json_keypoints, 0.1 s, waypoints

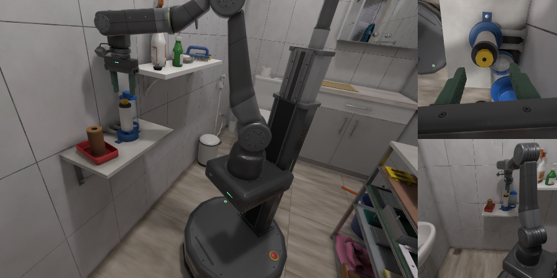R 430 -356 199, 0 0 -100, 67 -75 0, 60. Base. Camera 593 442 443, -52 -70 -49, -83 55 11
{"arm": {"points": [430.0, -356.7, 319.3, 403.5, -326.4, 199.4, 456.7, -385.8, 199.2]}, "base": [0.0, 0.0, 0.000]}

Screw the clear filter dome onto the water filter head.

{"arm": {"points": [424.5, -369.2, 321.4, 388.6, -352.8, 201.3, 461.9, -384.2, 201.6]}, "base": [-0.2, -0.2, 0.000]}
